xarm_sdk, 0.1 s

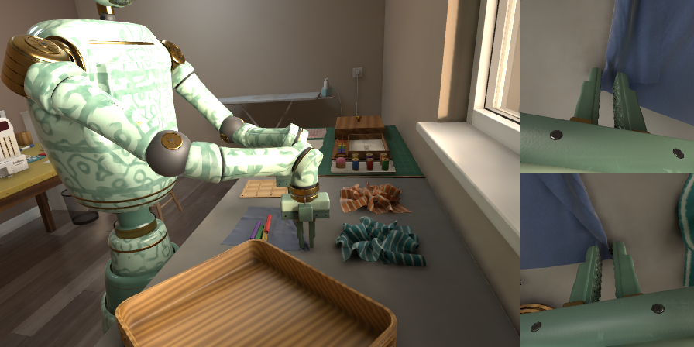R 549 -75 20, 1 0 -100, 98 18 1, 14. L 487 127 19, -1 0 -100, -98 -19 1, 14. Base. Camera 670 -792 454, -28 90 -33, 96 27 -8
right.set_servo_cartesian([548.8, -74.5, 19.7, 179.7, 0.2, 100.4])
right.set_gripper_position(105)
left.set_servo_cartesian([487.1, 126.8, 18.8, 179.3, 0.0, -78.9])
left.set_gripper_position(109)
base.move(0.0, 0.0, 0.0)

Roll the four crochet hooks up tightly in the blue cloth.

right.set_servo_cartesian([549.5, -74.6, 23.0, 179.6, 0.3, 100.3])
left.set_servo_cartesian([487.5, 127.3, 22.0, 179.3, 0.0, -78.9])
base.move(0.0, -0.1, 0.0)
